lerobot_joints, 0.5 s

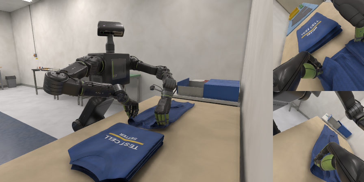R joints 62 69 -89 131 95 -40 -42, 282 -131 851, -1 14 -99, 1 99 14, 0, tips 15 42 125, 21 47 125, 8 51 127, -12 47 122, -28 49 109. L joints 77 1 -90 64 93 -59 -32, 484 -124 849, 0 14 -99, 0 99 14, 0, tips 16 -41 125, 22 -54 127, 3 -46 125, -13 -47 122, -27 -49 109. Torso joints 403. Base. Camera 814 -888 1202, -53 82 -21, 84 54 0
{"right_j1.pos": 62.3, "right_j2.pos": 69.2, "right_j3.pos": -89.2, "right_j4.pos": 130.8, "right_j5.pos": 95.3, "right_j6.pos": -39.5, "right_j7.pos": -41.9, "right_grip.pos": 0, "right_thumb_x.pos": 14.6, "right_thumb_y.pos": 41.6, "right_thumb_z.pos": 124.5, "right_index_x.pos": 21.5, "right_index_y.pos": 47.0, "right_index_z.pos": 124.6, "right_middle_x.pos": 8.4, "right_middle_y.pos": 51.0, "right_middle_z.pos": 127.1, "right_ring_x.pos": -12.5, "right_ring_y.pos": 47.1, "right_ring_z.pos": 121.8, "right_little_x.pos": -27.7, "right_little_y.pos": 49.3, "right_little_z.pos": 109.2, "left_j1.pos": 77.1, "left_j2.pos": 0.9, "left_j3.pos": -89.8, "left_j4.pos": 63.6, "left_j5.pos": 93.4, "left_j6.pos": -59.0, "left_j7.pos": -31.7, "left_grip.pos": 0, "left_thumb_x.pos": 16.2, "left_thumb_y.pos": -41.0, "left_thumb_z.pos": 125.4, "left_index_x.pos": 21.6, "left_index_y.pos": -53.7, "left_index_z.pos": 126.6, "left_middle_x.pos": 2.6, "left_middle_y.pos": -45.6, "left_middle_z.pos": 125.0, "left_ring_x.pos": -12.5, "left_ring_y.pos": -46.8, "left_ring_z.pos": 122.0, "left_little_x.pos": -27.1, "left_little_y.pos": -49.0, "left_little_z.pos": 109.4, "t1.pos": 403.3, "forward.pos": 0.0, "left.pos": 0.0, "turn_left.pos": 0.0}

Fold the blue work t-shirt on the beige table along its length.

{"right_j1.pos": 60.3, "right_j2.pos": 70.6, "right_j3.pos": -89.5, "right_j4.pos": 129.3, "right_j5.pos": 97.2, "right_j6.pos": -38.2, "right_j7.pos": -46.8, "right_grip.pos": 0, "right_thumb_x.pos": 19.3, "right_thumb_y.pos": 74.8, "right_thumb_z.pos": 107.1, "right_index_x.pos": 18.5, "right_index_y.pos": 29.5, "right_index_z.pos": 115.4, "right_middle_x.pos": 4.7, "right_middle_y.pos": 38.0, "right_middle_z.pos": 119.7, "right_ring_x.pos": -12.5, "right_ring_y.pos": 47.6, "right_ring_z.pos": 121.8, "right_little_x.pos": -27.5, "right_little_y.pos": 49.9, "right_little_z.pos": 109.2, "left_j1.pos": 75.9, "left_j2.pos": -1.0, "left_j3.pos": -90.0, "left_j4.pos": 60.8, "left_j5.pos": 92.9, "left_j6.pos": -58.4, "left_j7.pos": -32.8, "left_grip.pos": 0, "left_thumb_x.pos": 19.1, "left_thumb_y.pos": -77.0, "left_thumb_z.pos": 107.1, "left_index_x.pos": 19.1, "left_index_y.pos": -31.8, "left_index_z.pos": 116.7, "left_middle_x.pos": 5.3, "left_middle_y.pos": -37.6, "left_middle_z.pos": 119.7, "left_ring_x.pos": -12.5, "left_ring_y.pos": -46.8, "left_ring_z.pos": 122.0, "left_little_x.pos": -27.0, "left_little_y.pos": -49.0, "left_little_z.pos": 109.4, "t1.pos": 403.3, "forward.pos": 0.0, "left.pos": 0.0, "turn_left.pos": 0.0}
